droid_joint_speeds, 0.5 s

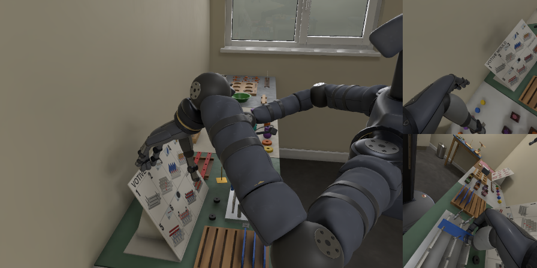R joints 76 38 -95 85 119 -62 -74, 491 -100 119, -4 3 -100, -32 95 4, 0, tips 15 40 125, 16 56 126, 6 44 70, -10 40 62, -21 39 57. L joints 92 85 -59 116 86 -88 30, 450 400 426, 0 0 -100, -100 0 0, 96, tips 15 12 123, 21 -106 124, 4 -106 125, -13 -107 122, -28 -104 102. Torso joints 753. Base. Camera 42 937 813, 48 -78 -41, -85 -52 -1

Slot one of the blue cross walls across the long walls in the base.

[-0.04, 0.00, -0.05, -0.01, -0.01, 0.09, -0.07, 1.00, 0.000, 0.000, 0.000, 0.000, 0.000, 0.000, 0.000, 0.000, 0.000, 0.000, 0.000, 0.000, 0.000, 0.000, 0.000, 0.00, 0.00, 0.00, 0.00, 0.00, 0.00, 0.00, 0.00, 0.000, 0.000, 0.000, 0.000, 0.000, 0.000, 0.000, 0.000, 0.000, 0.000, 0.000, 0.000, 0.000, 0.000, 0.000, 0.001, 0.000, 0.000, 0.000]
